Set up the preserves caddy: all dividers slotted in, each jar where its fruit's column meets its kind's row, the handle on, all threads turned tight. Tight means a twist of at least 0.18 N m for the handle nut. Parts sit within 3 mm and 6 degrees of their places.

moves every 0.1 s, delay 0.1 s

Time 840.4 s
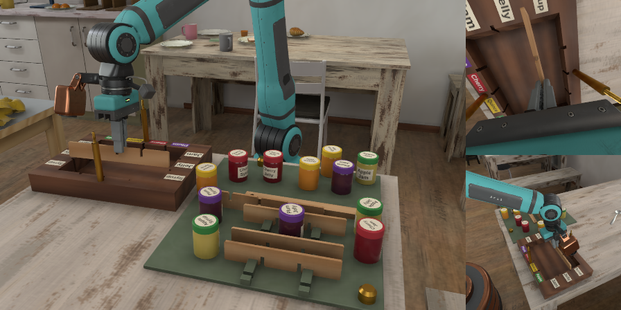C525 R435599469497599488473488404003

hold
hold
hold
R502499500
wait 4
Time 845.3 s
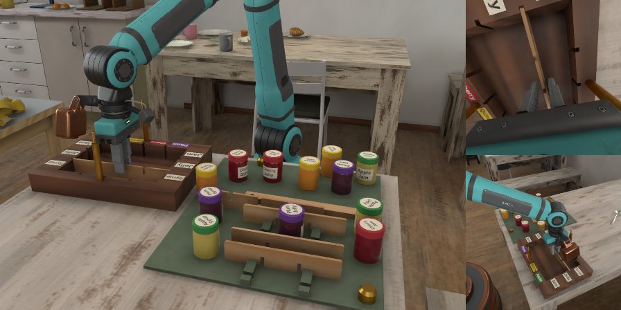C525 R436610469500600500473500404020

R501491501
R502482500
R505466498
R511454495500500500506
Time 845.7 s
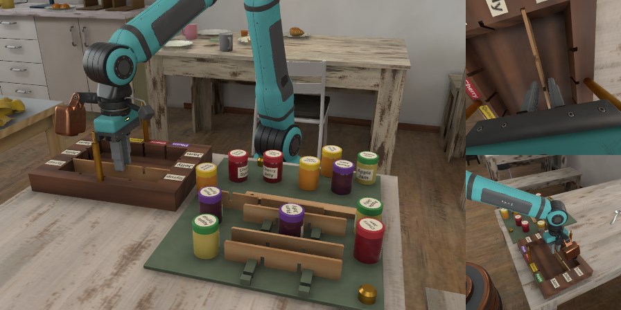C525 R436606469500600500473500404020

R524448489
R538450482500501500500
R552461475
R561472470
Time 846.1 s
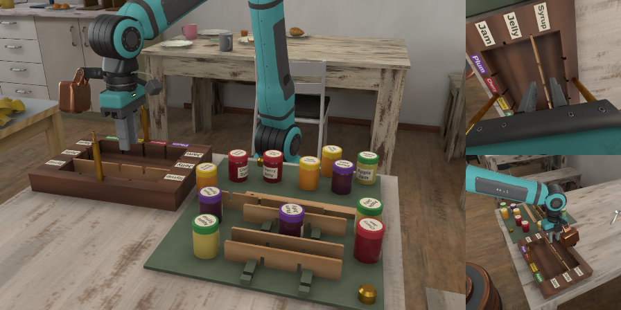C525 R443593465500600500473500404026

R567483468500501500500
R569490466500502500500
R570495466
R570498466500502499500
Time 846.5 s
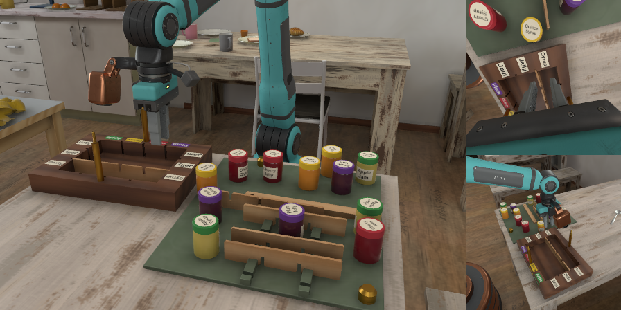C525 R466587454499600500471500404026

R570499466
R571500466500502499500
R571501465
R570502465
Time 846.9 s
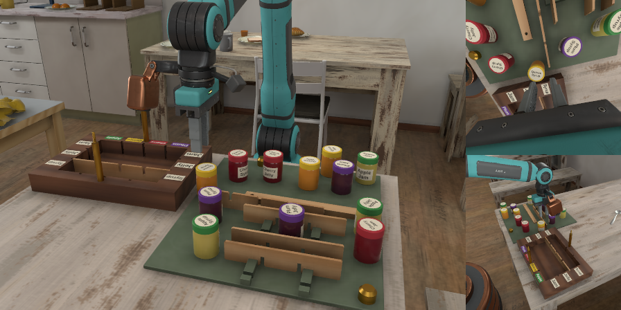C525 R487587443499600500469500405026

R569504466499501499500
R566507468499501499500
R555513474
R541518480500501499500
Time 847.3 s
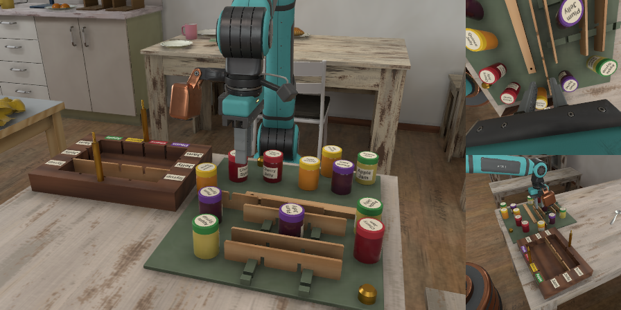C525 R508590433499600500468500405026

R524521488
R512521495
R505515499
R501508501499500500500
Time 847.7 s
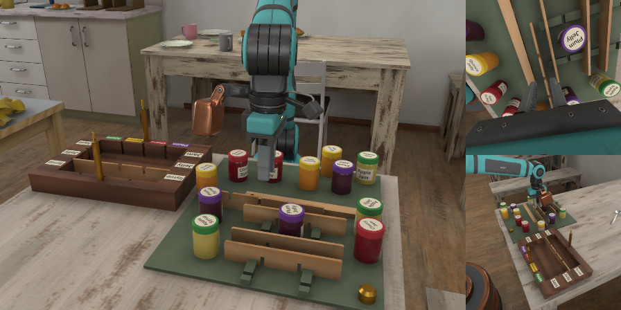C525 R514596430500600500468500405026

R500502501
hold
hold
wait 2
R499498501
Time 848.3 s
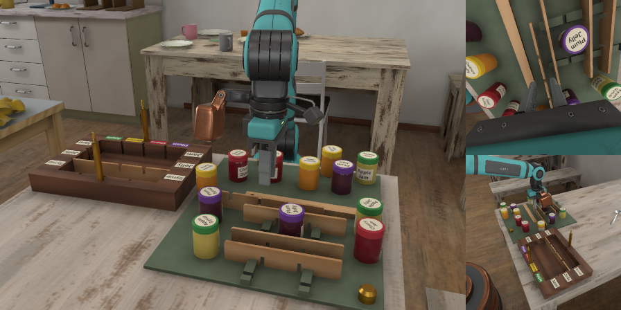C525 R514597430500600500468500405026

R498498501
hold
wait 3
R499505502
R498512502
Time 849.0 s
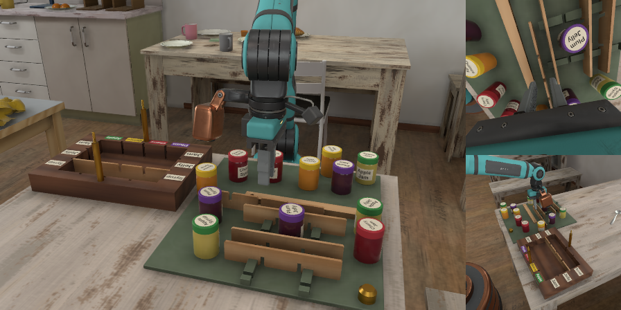C525 R514597430500600500468500405026

R497524502
R497533502
R497534502
R498527502
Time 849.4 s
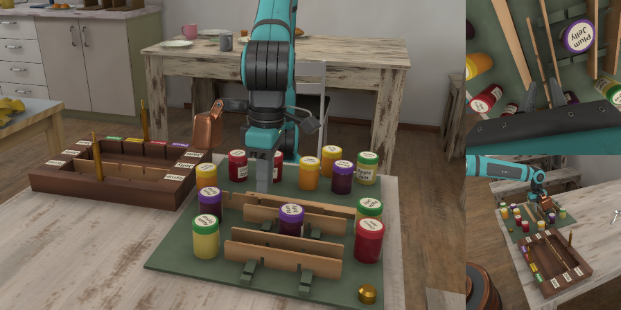C525 R513605430500600500468500405026

R499516502
hold
R500502501
R500500501500500500474
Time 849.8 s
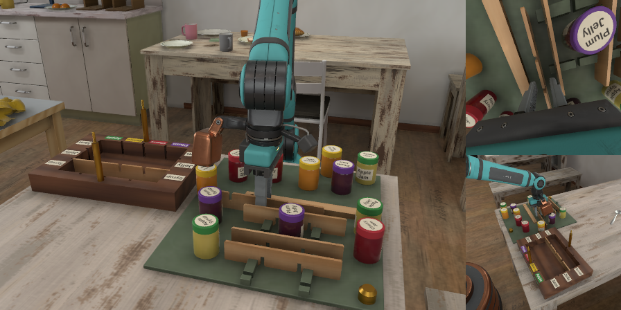C525 R513610430500600500468500405026

hold
hold
hold
hold
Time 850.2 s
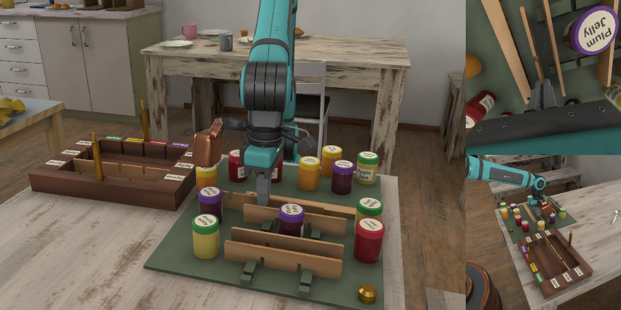C525 R513610430500600500468500405003

hold
R500492501
R500484501
R500468501
R499455501
R498448502
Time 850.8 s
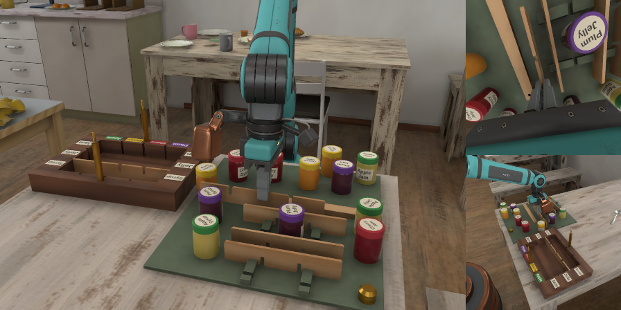C525 R513603430500600500468500405003

R495449504
R488459510501500500500
R479472517
R465485527502499499500
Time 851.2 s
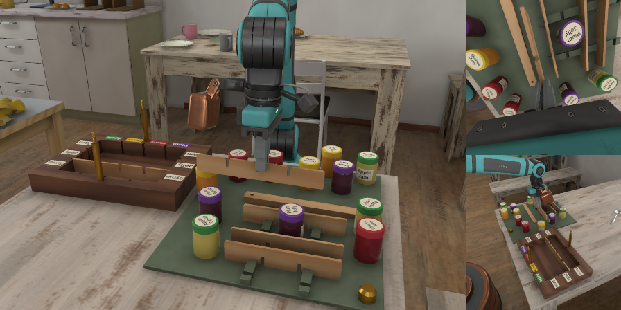C525 R510590432500600500468500405003

R454492535502499499500
R447496540502499499500
R443498543503499499500
R442499544
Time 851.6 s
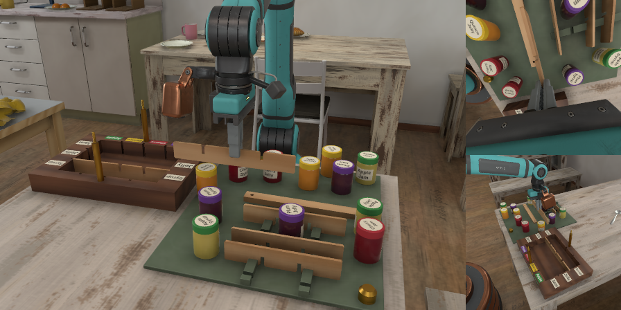C525 R495588443501600502469503405003

R441499545503499500500
R441499545503498500500
R441499545503498500500
R441499544503498500500
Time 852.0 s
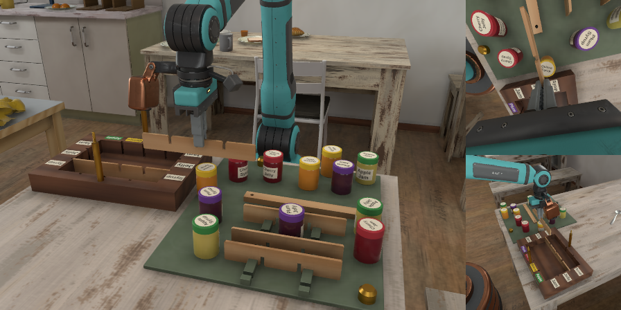C525 R477589456502600505470506405003

R442499544503499500500
R442500544503499500500
R442502544503499500500
R442506544503498500500
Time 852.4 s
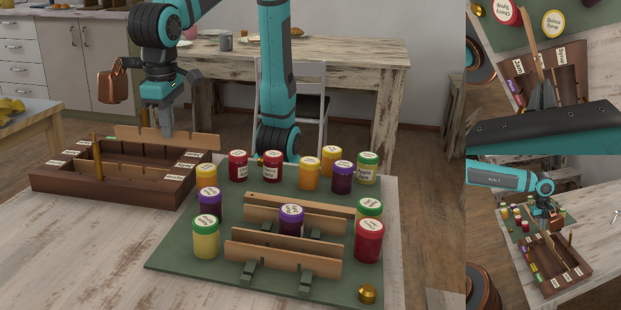C525 R459589470503600508472509404003

R443510542503498500500
R451518537
R462523529502499500500
R477525519
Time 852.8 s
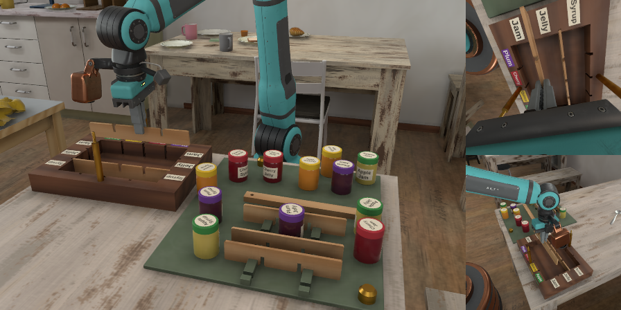C525 R443593481504599510473511404003

R488522510
R496515504
hold
hold
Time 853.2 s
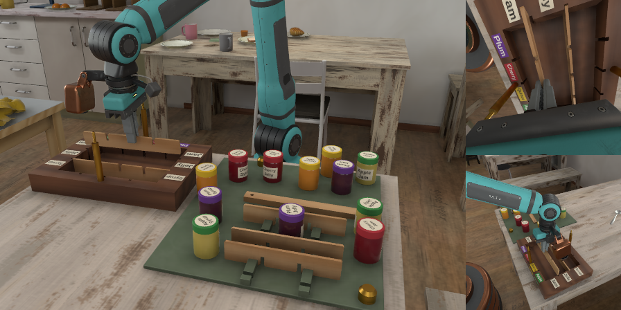C525 R439600484503599511474512404003

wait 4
R501499500
R502499500
hold
hold
R501498500
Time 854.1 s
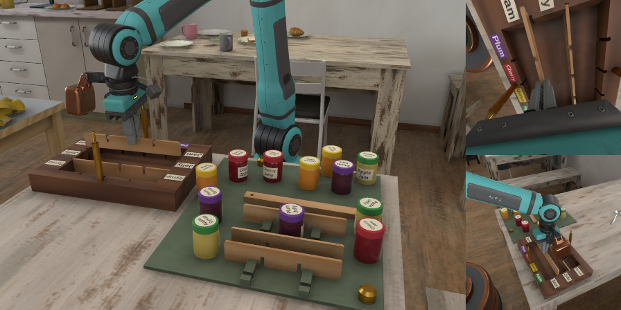C525 R440600483503599511474512404003

hold
hold
R501500500
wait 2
R500500500
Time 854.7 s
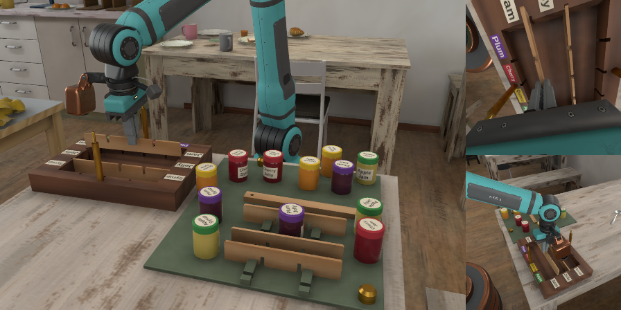C525 R440600483503599511474512404003

hold
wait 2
R501500501
R500501501
R500503501
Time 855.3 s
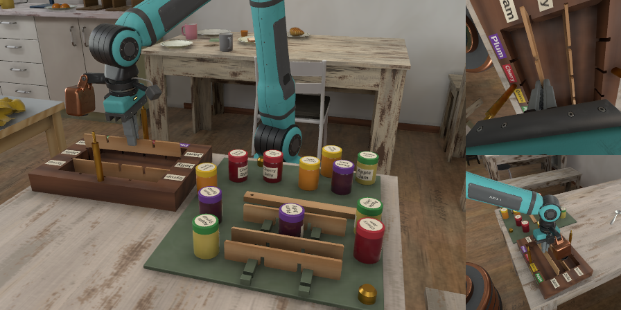C525 R440600483503599511474512404003

R500503500
hold
R500501499
R500500498
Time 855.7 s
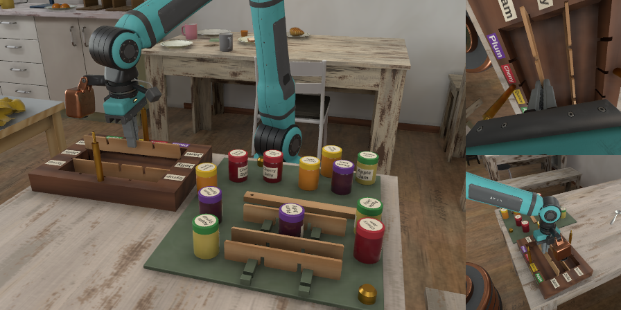C525 R439602483503599511474512404003

R500501497
R501501499497500501500
R501502501493500502500
R502502502490500503500
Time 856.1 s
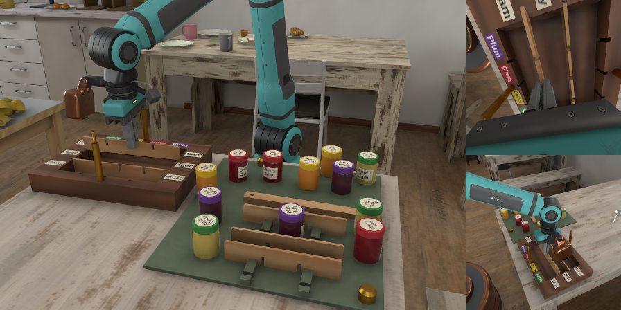C525 R439602483503599511474511404003

R502503503490500503500
R501502502493500502500
R501500502
hold
